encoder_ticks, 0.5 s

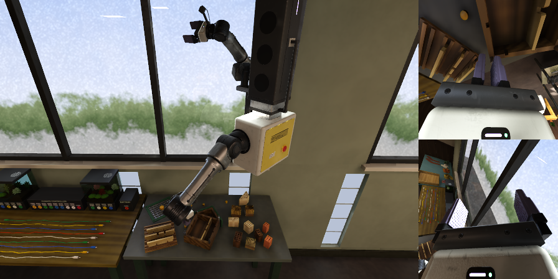R joints 142 -8 -60 60 56 -75 17, 400 175 1212, 90 44 -1, 36 -72 59, 94. L joints -5 60 -47 106 38 -59 -40, 245 374 135, 0 0 -100, -99 -10 0, 15. Torso joints 702. Base. Camera -566 891 1189, 67 -59 -44, -66 -75 0
3666,1960,1360,2733,2690,1199,2242,94,1993,2726,1509,3254,2479,1382,1595,15,702,0,0,2048

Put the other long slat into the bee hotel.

3666,1960,1360,2733,2691,1199,2242,94,2135,2741,1459,3019,2687,1474,1116,15,702,0,0,2048
